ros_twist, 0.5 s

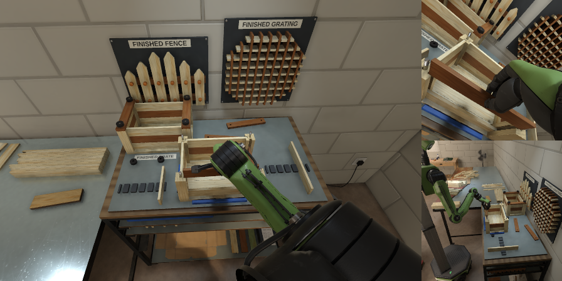R 420 -304 1054, -1 -8 -100, 84 -53 3, 5, tips 15 37 125, 24 56 126, 7 57 125, -11 43 56. Base. Head -35 47. Camera 115 -46 1615, 56 -39 -73, -58 -82 0

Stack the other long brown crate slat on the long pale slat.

twist: {linear: {x: 0.004, y: 0.004, z: -0.010}, angular: {x: 0.01, y: -0.01, z: 0.00}}
gripper: {position: 0.000}
thumb: {thumb_x: 0.000, thumb_y: 0.000, thumb_z: 0.000}
index: {index_x: 0.000, index_y: 0.000, index_z: 0.000}
middle: {middle_x: 0.000, middle_y: 0.000, middle_z: 0.000}
ring: {ring_x: 0.000, ring_y: 0.000, ring_z: 0.000}
cmd_vel: {linear: {x: 0.000, y: 0.000}, angular: {z: 0.000}}
head: {pan: 0.00, tilt: 0.00}
